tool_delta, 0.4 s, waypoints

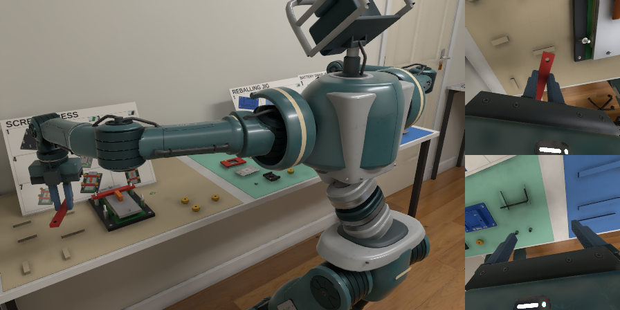R 399 425 1411, 0 100 -1, 82 1 57, 110. L -443 456 807, 0 100 -1, 99 0 15, 19. Base. Camera 564, -1 37 93, 100 2 0

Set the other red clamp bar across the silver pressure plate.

R500500500499501500500 L558577499500501566481 B500499500
